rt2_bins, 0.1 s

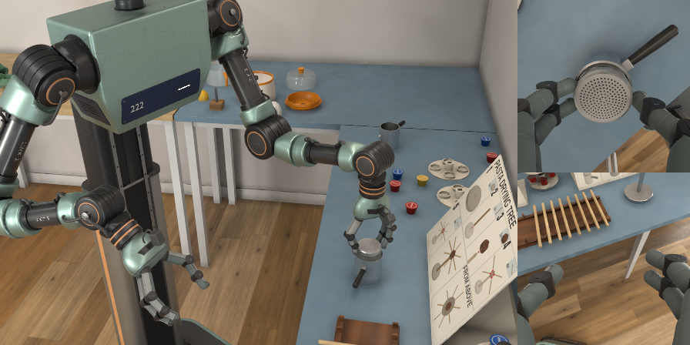R 460 -261 235, 75 15 -64, 20 -98 0, 83, tips 0 -51 145, 12 50 147, -12 50 147. L 540 241 101, 0 0 -100, -42 -91 0, 54, tips 0 36 146, 12 -35 147, -12 -34 147. Base. Camera 1151 -768 999, -60 62 -51, 74 67 -4

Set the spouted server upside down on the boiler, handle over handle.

0 128 128 128 128 128 128 85 128 128 128 128 128 128 128 128 128 128 128 128 128 128 128 177 128 124 126 128 129 127 128 129 127 128 128 128
